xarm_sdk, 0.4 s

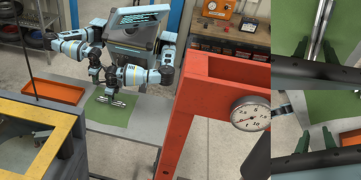R 359 -155 58, -1 0 -100, 100 -1 -1, 33. L 475 -4 35, 0 0 -100, -100 0 0, 40. Base. Camera 1513 352 1072, -74 -15 -65, -26 96 8
right.set_servo_cartesian([358.9, -154.6, 58.3, -179.6, 0.0, 89.3])
right.set_gripper_position(258)
left.set_servo_cartesian([474.8, -4.1, 35.0, 179.9, 0.1, -90.2])
left.set_gripper_position(309)
base.move(0.0, 0.0, 0.0)

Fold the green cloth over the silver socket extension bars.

right.set_servo_cartesian([358.8, -154.6, 57.8, -179.5, 0.0, 89.3])
left.set_servo_cartesian([474.8, -4.1, 42.4, 179.9, 0.0, -90.2])
left.set_gripper_position(349)
